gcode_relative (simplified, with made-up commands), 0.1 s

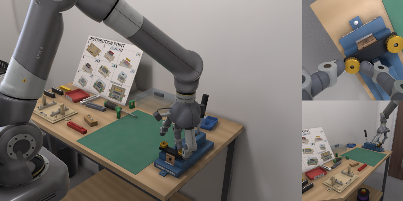R 484 -234 89, 0 0 -100, 49 87 0, 22, tips 0 -24 176, 30 112 168, 0 21 178, -30 109 169. Camera -176 -710 637, 66 62 -42, 68 -73 0

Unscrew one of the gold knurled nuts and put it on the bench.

G91 G1 X0.0 Y0.0 Z0.0 A0.0 B0.0 C11.3 S7.2
M100 (thumb) 0.0 -2.4 1.1
M100 (middle) 0.0 2.8 0.9
M100 (ring) 0.0 -2.4 2.1
